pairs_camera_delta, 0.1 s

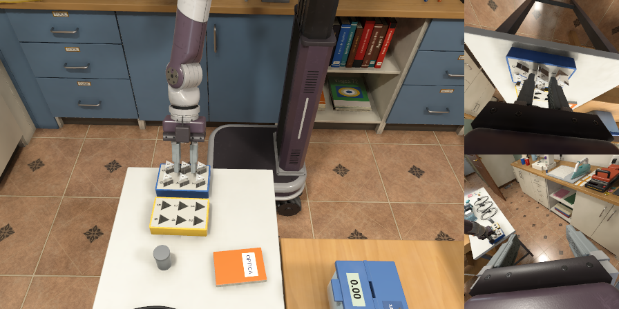R -309 -554 976, -48 86 -13, -84 -41 36, 94. L -114 29 909, -3 93 37, 100 4 0, 29. Camera 755, 2 -67 -75

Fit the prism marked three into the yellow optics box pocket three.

R: position x=+0 y=+0 z=+0 rotation rx=-0.1 ry=+0.0 rz=+0.0 | L: position x=+0 y=+4 z=+4 rotation rx=-0.1 ry=-0.1 rz=+0.1
